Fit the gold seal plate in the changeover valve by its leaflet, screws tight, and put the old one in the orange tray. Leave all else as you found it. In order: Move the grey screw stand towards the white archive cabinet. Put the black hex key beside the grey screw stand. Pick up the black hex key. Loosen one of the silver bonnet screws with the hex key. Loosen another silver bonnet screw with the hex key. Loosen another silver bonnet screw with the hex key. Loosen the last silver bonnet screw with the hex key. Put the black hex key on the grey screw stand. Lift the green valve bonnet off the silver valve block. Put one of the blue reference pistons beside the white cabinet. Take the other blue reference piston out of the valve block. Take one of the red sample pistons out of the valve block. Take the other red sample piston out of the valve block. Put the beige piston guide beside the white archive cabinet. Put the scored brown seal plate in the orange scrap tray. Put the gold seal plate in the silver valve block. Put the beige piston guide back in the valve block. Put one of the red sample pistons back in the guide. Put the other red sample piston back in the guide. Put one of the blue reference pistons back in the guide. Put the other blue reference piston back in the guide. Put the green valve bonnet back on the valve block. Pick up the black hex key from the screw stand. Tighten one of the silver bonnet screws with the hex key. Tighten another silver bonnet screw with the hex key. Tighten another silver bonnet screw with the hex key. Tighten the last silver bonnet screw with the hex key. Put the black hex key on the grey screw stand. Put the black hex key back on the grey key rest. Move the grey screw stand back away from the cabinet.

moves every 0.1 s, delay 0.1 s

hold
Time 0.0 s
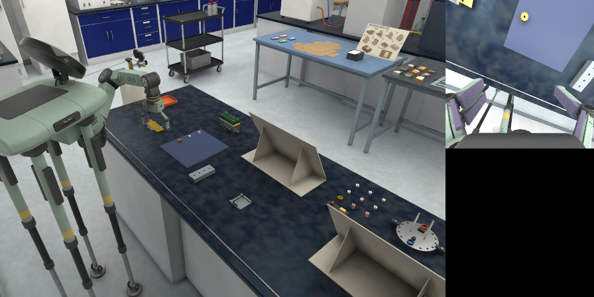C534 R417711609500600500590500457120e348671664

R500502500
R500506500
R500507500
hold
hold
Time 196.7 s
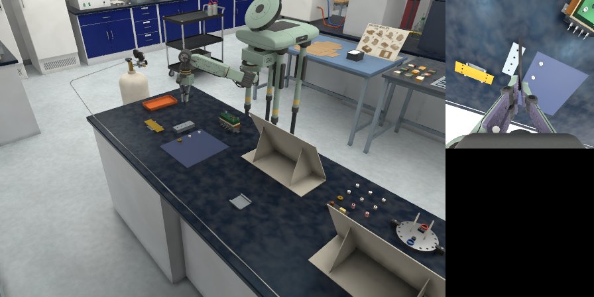C534 R445710682496600495588501452004e532681689

R488550504502523498500
R493544503501516499500
R497532501500508500500
R499520501
R500510500
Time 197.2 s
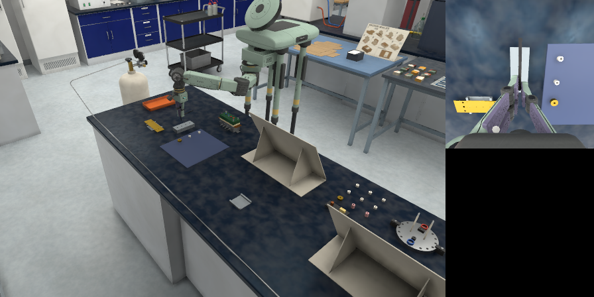C534 R438735684501600500564500423004e527691687

hold
hold
hold
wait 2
R500504500
R500507501
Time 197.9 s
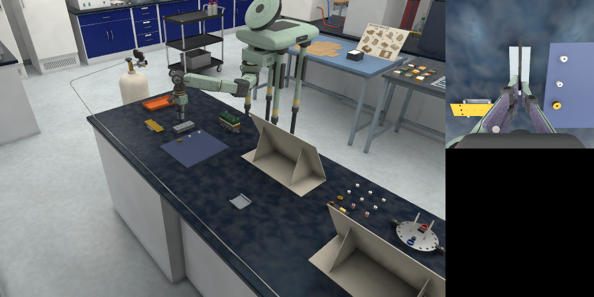C534 R438737684500600500564500423004e527693686

R500510501500501500500
R500511501
R500510500
R500507500
R501505500500500501500
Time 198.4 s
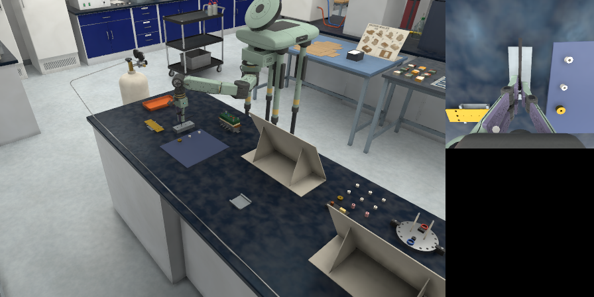C534 R438742685500600500563500423004e528695686

R501505500499500501500
R500503500
hold
hold
hold
R501503500499500502500
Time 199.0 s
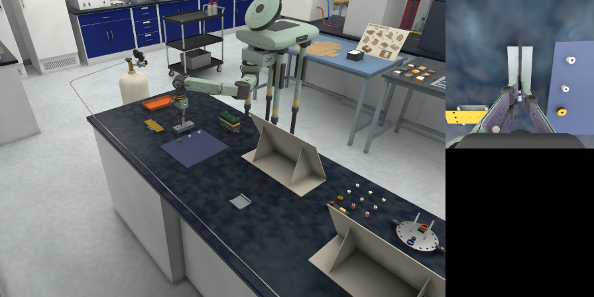C534 R438744685499600499563500423004e528696685

R501505501498500503500
R501507501498500503500
R501508501498500503500
R501507500
R500505500
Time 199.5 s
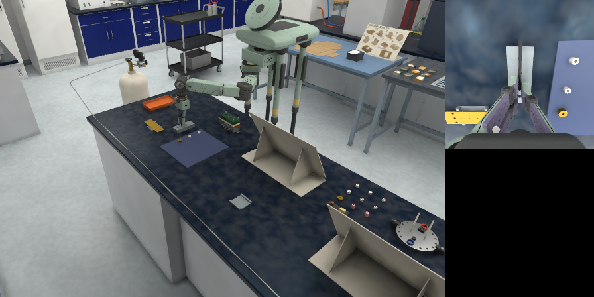C534 R439747685495600496563500423004e532697684

hold
hold
hold
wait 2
R500500500499500500510
R500500500499500500508
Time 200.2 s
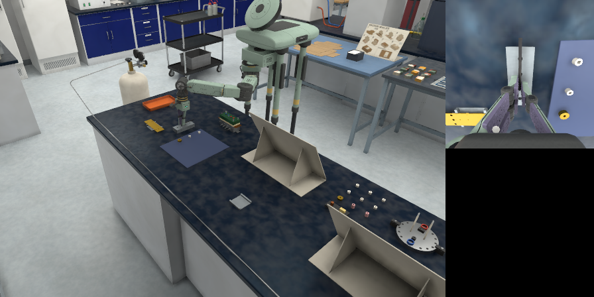C534 R439748685494600496564500423004e532698684

R500500500500500500500
hold
hold
hold
R500497500500500500540
R500494500500500500540
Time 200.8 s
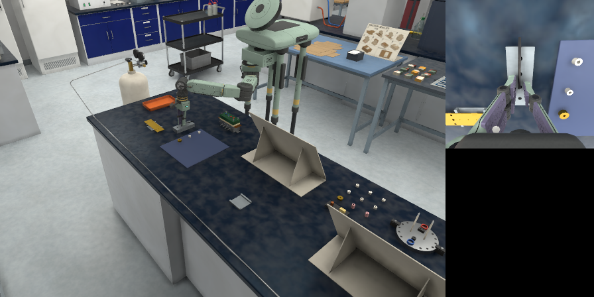C534 R439748685494600496564500423014e532698684

R500490500500500500540
R501486500500501500540
R508478500500509500540
R518472501501518499534
R533472502501526499500
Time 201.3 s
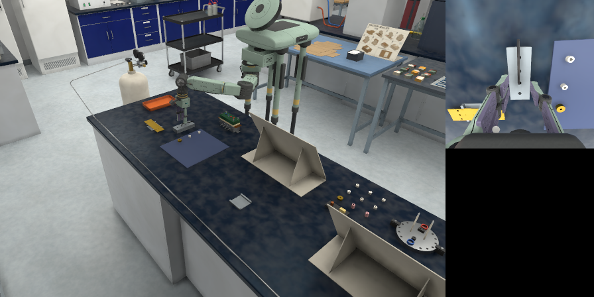C534 R440741685494600496559500419045e533695685

R546474504501531499500e542487499
R556480504500534498500e552487501
R560486504500535498500e556490504
R562492504501535498500e558491508
R563496504501536497500e557497510
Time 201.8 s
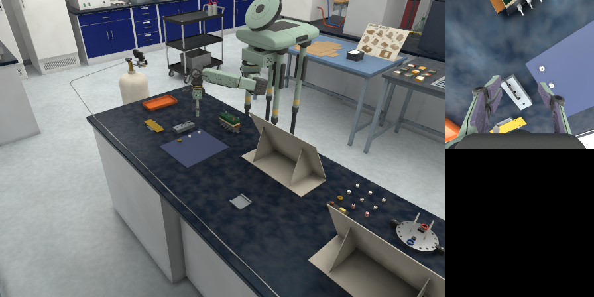C534 R465729687495600499507499400070e556689685

R563498505500536497500e557496515
R563501505500535497500e557496520
R561502504500534498500e556495525
R554505504500531498500e549501524
R544510503500527498500e541498524
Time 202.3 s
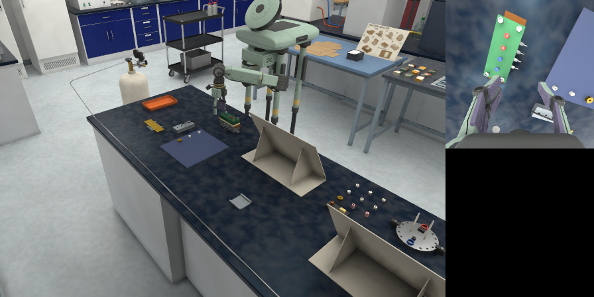C534 R497728689498600500446499416070e587687694

R531515502500520498500e528501518
R517520501500511498500e516505509
R505522501
R500520500
R500516500
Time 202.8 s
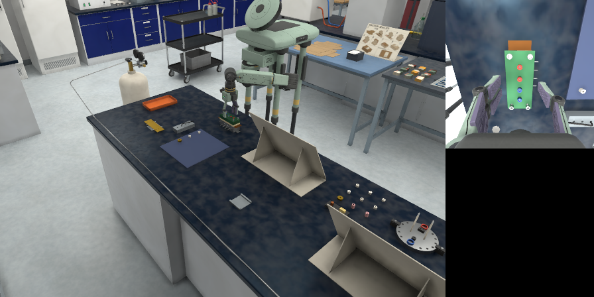C534 R512737690500600500423500436070e600689702

R500511500
R500507500
hold
R500501500
hold
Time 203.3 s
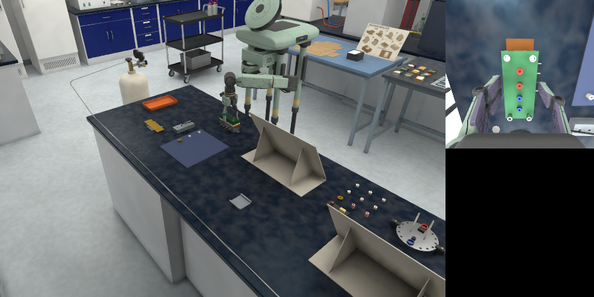C534 R512742690500600500423500436070e601691701

hold
R500500500500500500460
R500500500500500500460
R500500500500500500460
R500500500500500500460
R500500500500500500460
R500500500500500500490
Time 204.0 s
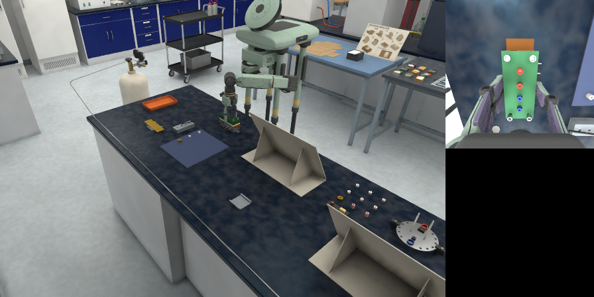C534 R512742690500600500423500436056e601691701

R500500500500500500490
R500500500500500500490
hold
hold
hold
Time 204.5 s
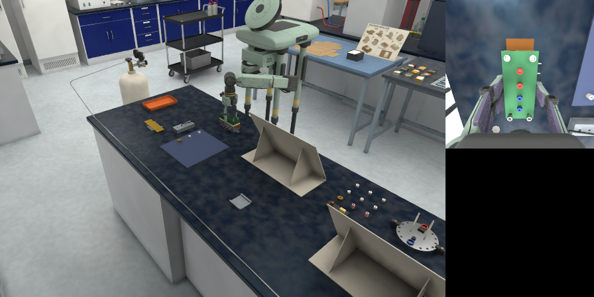C534 R512742690500600500423500436056e601691701

hold
R500498500
R500496500
R500494500
R500494500
R500496500
R500496500
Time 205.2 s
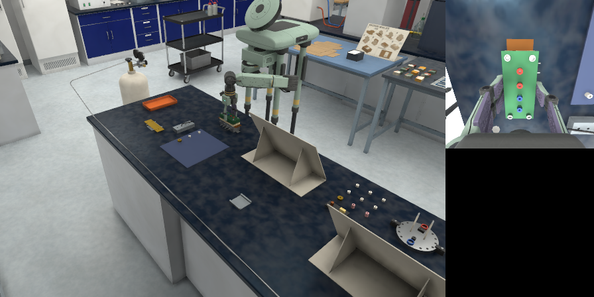C534 R512741690500600500423500436056e601691701

hold
hold
hold
R500494500
R500488500
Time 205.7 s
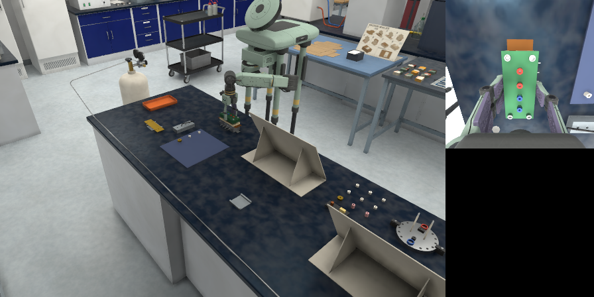C534 R512740690500600500423500436056e600690701

R500483500
R498480501
R488480505
R476482510
R462487517
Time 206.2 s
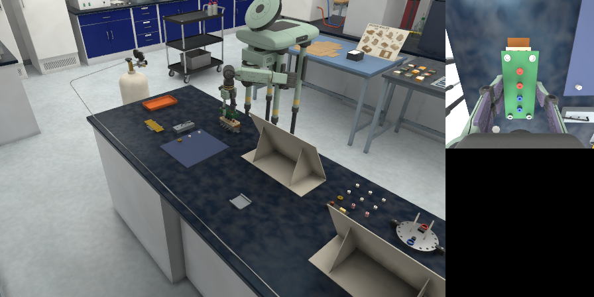C534 R508731691500600500423500436056e598686701

R452492522
R446496524
R445498524
R444499524
R444501525e440505485
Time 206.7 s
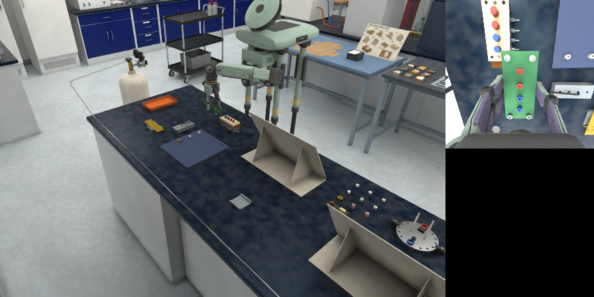C534 R482729703501600500423501436056e574678692

R445504525e440512487
R445508524e440505495
R445511524
R447516523
R452522521
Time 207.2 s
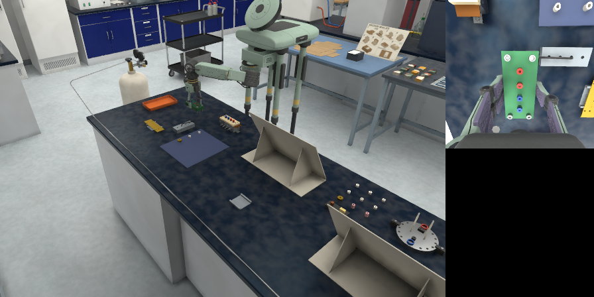C534 R453733716501600500423501436056e541679688

R460526517
R472527512
R484527506
R494527502
R499525500
